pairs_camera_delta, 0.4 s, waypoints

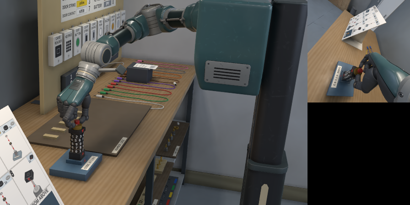R -220 70 1222, -8 95 31, -47 24 -85, 12, tips 16 28 106, 18 66 107, 6 44 70, -10 41 62, -21 40 56. Base. Camera 605, 6 -94 -32

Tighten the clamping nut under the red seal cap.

position x=+1 y=+4 z=+2 rotation rx=-1.1 ry=+12.6 rz=+3.8 grip=-12 thumb thumb_x=+3 thumb_y=+10 thumb_z=-3 index index_x=+1 index_y=-9 index_z=-2 middle middle_x=+0 middle_y=+0 middle_z=-1 ring ring_x=+0 ring_y=+1 ring_z=-1 little little_x=+0 little_y=+0 little_z=+0 | base forward=+0 left=+0 turn_left=+0.0
